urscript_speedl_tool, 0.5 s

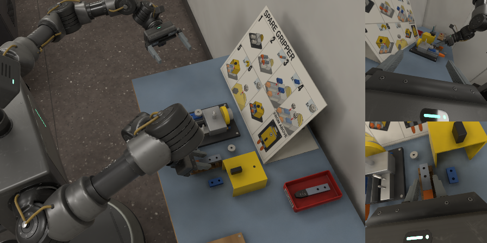R 14 1157 607, 69 69 21, 29 0 -96, 34. L -82 1068 985, 51 12 -85, -85 -5 -52, 110. Base. Camera 1190, -4 84 55, 100 5 0

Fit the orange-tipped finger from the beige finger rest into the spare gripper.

speedl(in_tool([0.000, 0.000, 0.000, 0.00, 0.00, 0.00]), a=5) # right
rq_move(255) # right
speedl(in_tool([0.000, 0.000, 0.000, 0.00, 0.00, 0.00]), a=5) # left
rq_move(0) # left
set_base([0.000, 0.000, 0.000])
